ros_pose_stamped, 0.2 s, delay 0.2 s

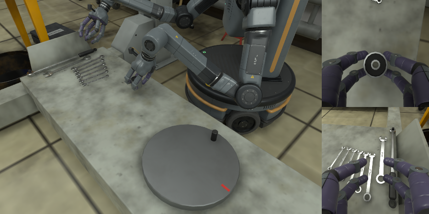R 858 -49 132, 45 62 -64, 81 -59 0, 36, tips 22 -27 176, 22 28 176, -22 28 176, -22 -28 176. L 553 260 63, 35 -24 -90, -55 -83 1, 31, tips 22 25 175, 22 -25 175, -22 -26 175, -22 26 175. Camera 397 1176 726, 3 -74 -67, -100 -4 0
right_pose: {position: {x: 0.8580, y: -0.0490, z: 0.1317}, orientation: {x: -0.808, y: -0.409, z: -0.377, w: 0.192}}
right_gripper: {position: 0.0357}
right_thumb: {thumb_x: 0.0221, thumb_y: -0.0273, thumb_z: 0.1759}
right_index: {index_x: 0.0221, index_y: 0.0275, index_z: 0.1761}
right_middle: {middle_x: -0.0221, middle_y: 0.0275, middle_z: 0.1761}
right_ring: {ring_x: -0.0221, ring_y: -0.0275, ring_z: 0.1761}
left_pose: {position: {x: 0.5528, y: 0.2595, z: 0.0630}, orientation: {x: 0.934, y: -0.281, z: 0.208, w: 0.066}}
left_gripper: {position: 0.0314}
left_thumb: {thumb_x: 0.0222, thumb_y: 0.0252, thumb_z: 0.1747}
left_index: {index_x: 0.0221, index_y: -0.0254, index_z: 0.1746}
left_middle: {middle_x: -0.0221, middle_y: -0.0258, middle_z: 0.1747}
left_ring: {ring_x: -0.0221, ring_y: 0.0260, ring_z: 0.1748}

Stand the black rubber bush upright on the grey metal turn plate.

right_pose: {position: {x: 0.8580, y: -0.0491, z: 0.1317}, orientation: {x: -0.809, y: -0.409, z: -0.377, w: 0.192}}
right_gripper: {position: 0.0369}
right_thumb: {thumb_x: 0.0221, thumb_y: -0.0277, thumb_z: 0.1760}
right_index: {index_x: 0.0221, index_y: 0.0278, index_z: 0.1764}
right_middle: {middle_x: -0.0221, middle_y: 0.0278, middle_z: 0.1764}
right_ring: {ring_x: -0.0221, ring_y: -0.0278, ring_z: 0.1764}
left_pose: {position: {x: 0.5027, y: 0.3498, z: 0.0700}, orientation: {x: 0.958, y: -0.193, z: 0.210, w: 0.041}}
left_gripper: {position: 0.0164}
left_thumb: {thumb_x: 0.0222, thumb_y: 0.0066, thumb_z: 0.1678}
left_index: {index_x: 0.0221, index_y: 0.0032, index_z: 0.1636}
left_middle: {middle_x: -0.0221, middle_y: 0.0027, middle_z: 0.1638}
left_ring: {ring_x: -0.0221, ring_y: -0.0036, ring_z: 0.1629}
